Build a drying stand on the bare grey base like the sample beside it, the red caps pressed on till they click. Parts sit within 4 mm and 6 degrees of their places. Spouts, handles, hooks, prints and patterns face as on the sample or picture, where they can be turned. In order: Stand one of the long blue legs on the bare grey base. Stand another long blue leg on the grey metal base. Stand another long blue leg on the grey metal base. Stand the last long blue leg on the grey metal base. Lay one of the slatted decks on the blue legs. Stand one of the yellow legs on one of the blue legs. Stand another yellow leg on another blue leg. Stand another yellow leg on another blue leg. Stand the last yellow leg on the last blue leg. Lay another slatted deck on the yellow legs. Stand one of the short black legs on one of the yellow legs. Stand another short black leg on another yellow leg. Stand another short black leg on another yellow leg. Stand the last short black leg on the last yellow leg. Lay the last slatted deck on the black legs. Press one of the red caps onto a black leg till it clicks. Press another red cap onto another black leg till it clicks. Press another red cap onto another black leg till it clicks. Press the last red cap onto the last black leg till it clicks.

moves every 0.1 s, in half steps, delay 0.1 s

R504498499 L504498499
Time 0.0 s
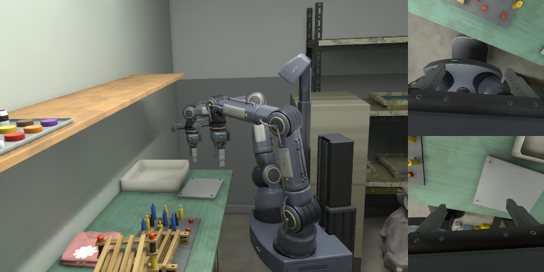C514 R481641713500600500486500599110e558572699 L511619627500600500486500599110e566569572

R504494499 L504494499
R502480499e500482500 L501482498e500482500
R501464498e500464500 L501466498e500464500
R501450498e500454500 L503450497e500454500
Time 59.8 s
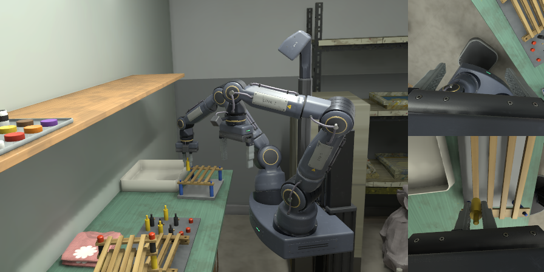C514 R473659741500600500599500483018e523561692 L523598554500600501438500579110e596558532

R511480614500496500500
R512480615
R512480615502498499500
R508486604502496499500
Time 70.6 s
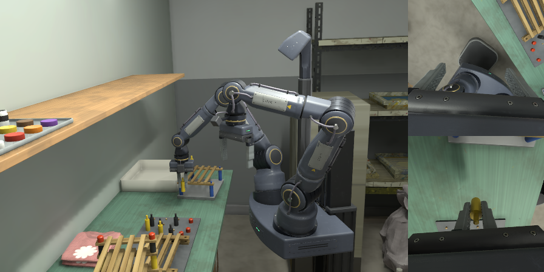C514 R470669693500600500600500491018e524557673 L523598553500600501438500579110e596558532

R559478597
R558478595
R559480597
R556480596
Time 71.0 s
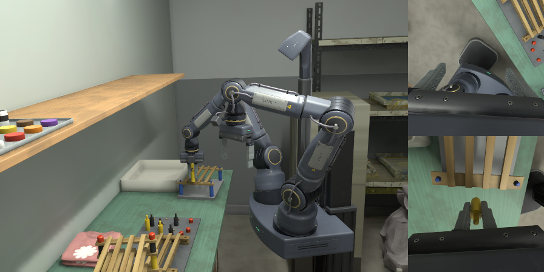C514 R481665714500600500600500491018e533554684 L523598554500600501438500579110e596558532

R557478598
R556478596500498500500
R557478598
R556478596
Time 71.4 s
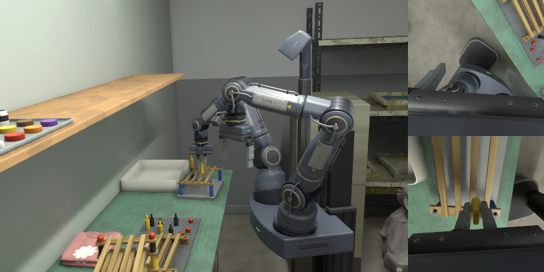C514 R493660734500600500600500492018e539553693 L523598554500600501438500579110e596558532

R556478594
R557478593
R556478596
R555482592
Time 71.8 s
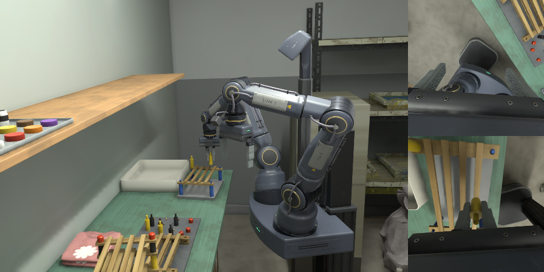C514 R504656753500600500600500492018e540555699 L523598554500600501438500579110e596558532

R547488580
R537500562
R521518535
R510522514
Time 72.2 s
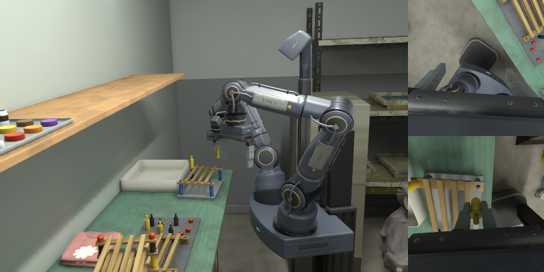C514 R514654771500600500600500492018e536559705 L523598554500600500438500579110e596558532

R503512503
R502502499
hold
hold
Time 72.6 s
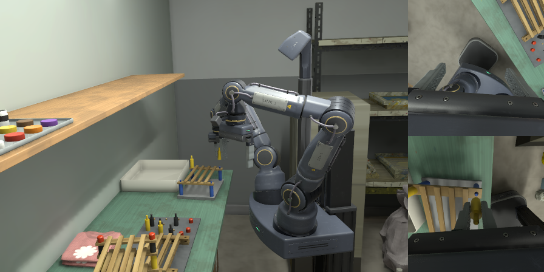C514 R515657773500600500600500492018e534561707 L523598554500600500438500579110e596558532

hold
R501498498
R501498496
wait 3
R502516499
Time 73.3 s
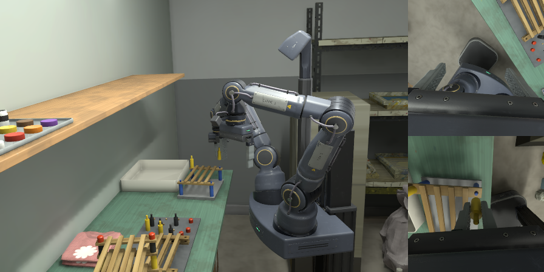C514 R515657772500600500600500492018e534560706 L523598554500600500438500579110e596558532

R502534499
R504542499
R504538499
R502530499
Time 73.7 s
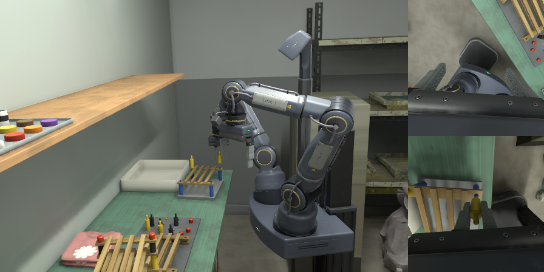C514 R515663772500600500600500492018e532562708 L523598554500600500438500579110e596558532

R502524499
R502520499
R502520499
R502522499
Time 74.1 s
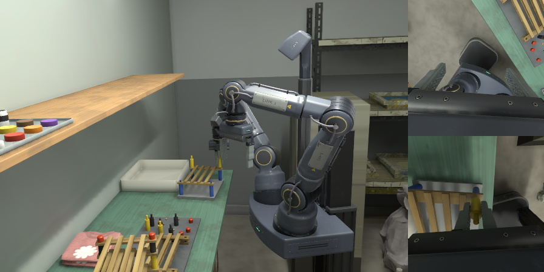C514 R515668772500600500600500492018e529565710 L523598554500600500438500579110e596558532

R501524498e483514505
R501522498
hold
hold
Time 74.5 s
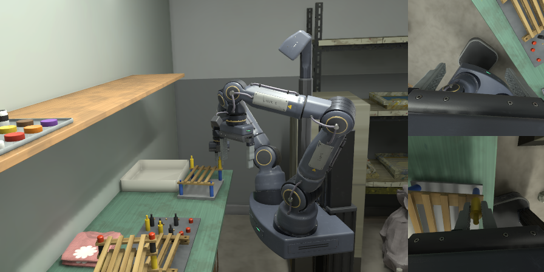C514 R515670772499600500600501492018e528566710 L523598553500600501438499579110e596557532

hold
R501510498
R501502498499500498515
R501500498
hold
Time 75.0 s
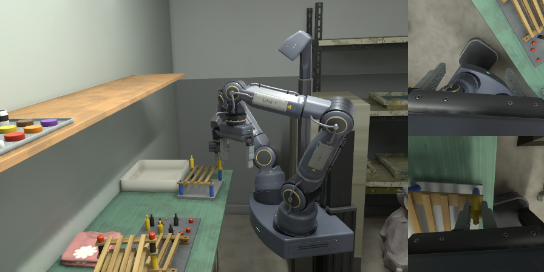C514 R515670772500600500600500492018e528566710 L523598554500600500438500579110e596558532

hold
hold
hold
R502494499
R502476499
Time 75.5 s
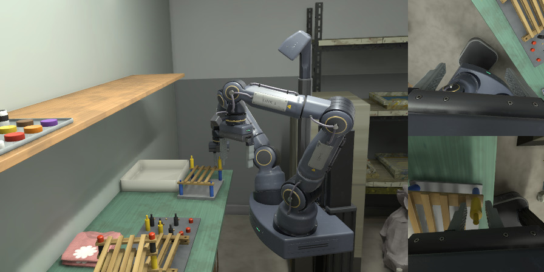C514 R515670772500600500600500492033e527566710 L523598554500600500438500579110e596558532

R501454498
R495430489
R488420474
R469438445
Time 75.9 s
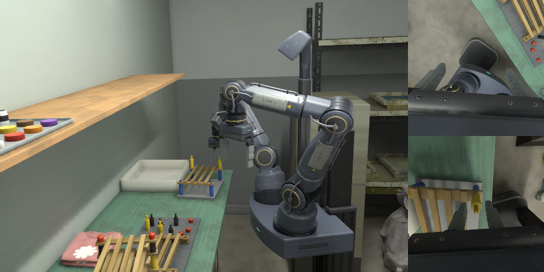C514 R515662771500600500600500492033e531562707 L523598554500600500438500579110e596558532

R455468420
R444494404
R443508400
R443514400
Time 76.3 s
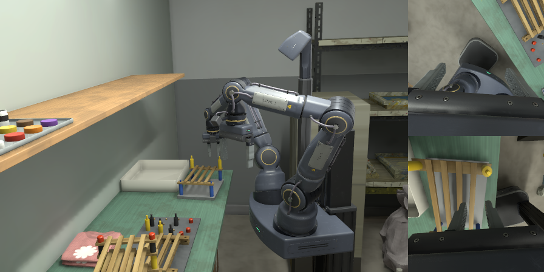C514 R506654757500600501600500492033e540555699 L523598554500600500438500579110e596558532

R441514403
R441514403
R440514399
R443512400
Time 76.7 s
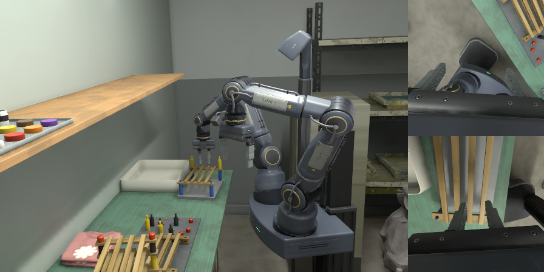C514 R493657736501600501600499492033e540553693 L523598554500600500438500579110e596558532

R442512398
R443512400
R441514401
R441514401499502502500e459510446
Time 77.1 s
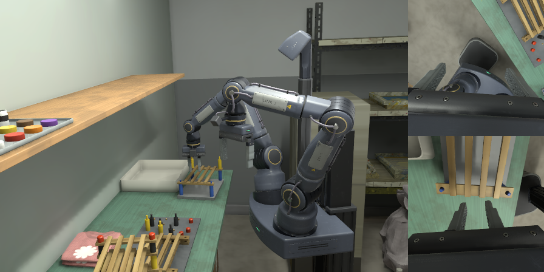C514 R481660715501600501600499492033e535553685 L523598554500600500438500579110e596558532

R441514401
R443512400
R443512402
R444512404
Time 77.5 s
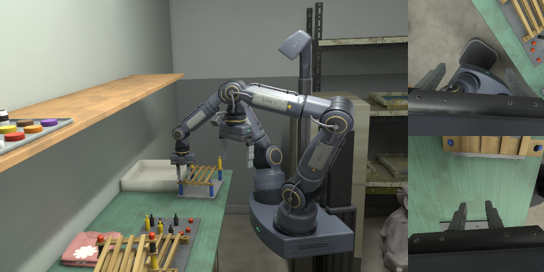C514 R468663694500600500600500491033e526556673 L523598553500600500438500579110e596557532

R441512401
R441514401
R441514401
R441514403
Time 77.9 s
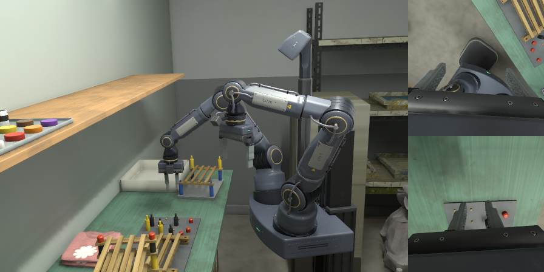C514 R456666674500600500600500491033e518561661 L523598553500600500438500579110e596557532

R444512404
R441512401
R441512403
R446514410
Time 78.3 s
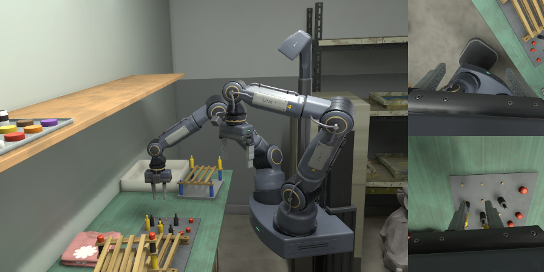C514 R443669653500600500600500491033e511570650 L523598553500600500438500579110e596558532

R450516417
R466522443
R484526474
R496520493
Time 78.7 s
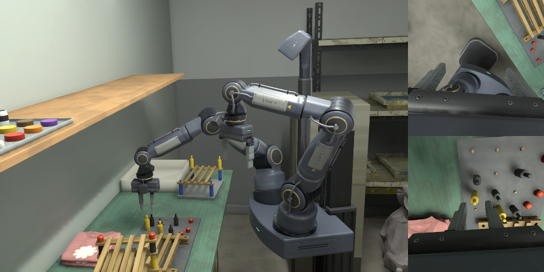C514 R433673636500600500600500491033e504581642 L523598553500600501438500579110e596558532

hold
hold
hold
hold
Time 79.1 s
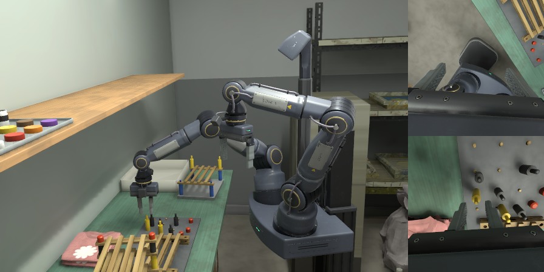C514 R432675635500600500600500491033e503583641 L523598553500600501438500579110e596558532

hold
R503498503
R502498506
hold
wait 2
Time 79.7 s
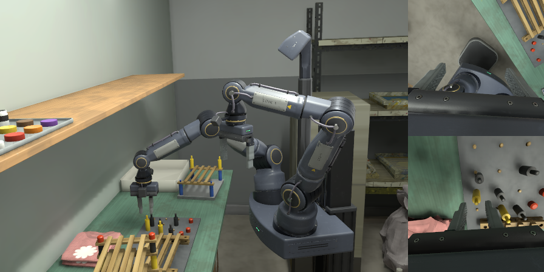C514 R432675635500600500600500491033e503583641 L523598553500600501438500579110e596558532

R504516501
R504534501
R504552501
R502560501
